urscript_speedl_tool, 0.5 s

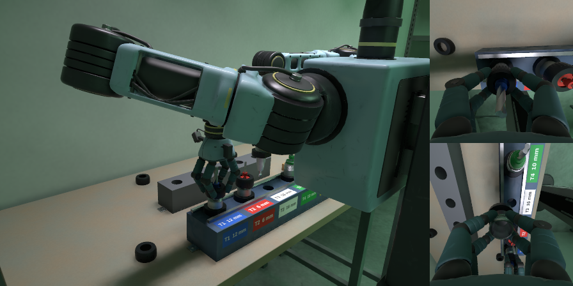R 144 275 877, -1 100 0, 66 1 -75, 11, tips 20 -13 129, 19 14 129, -19 14 129, -19 -15 130. L 9 344 712, 0 100 0, 78 0 63, 28, tips 19 21 130, 19 -23 130, -19 -21 130, -19 22 130. Base. Camera 490, 1 31 95, 100 -2 0

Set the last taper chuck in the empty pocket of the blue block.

speedl(in_tool([0.000, 0.030, 0.007, 0.00, 0.00, 0.00]), a=5) # right
rq_move(255) # right
set_thumb([0.000, 0.000, 0.000]) # right
set_index([0.002, 0.000, 0.000]) # right
set_middle([0.002, 0.000, 0.000]) # right
set_ring([0.002, 0.000, 0.000]) # right
speedl(in_tool([0.001, -0.001, 0.001, 0.00, 0.00, 1.97]), a=5) # left
rq_move(226) # left
set_thumb([0.000, 0.000, 0.000]) # left
set_index([0.000, 0.000, 0.000]) # left
set_middle([0.000, 0.000, 0.000]) # left
set_ring([0.000, 0.000, 0.000]) # left
set_base([0.000, 0.000, 0.000])
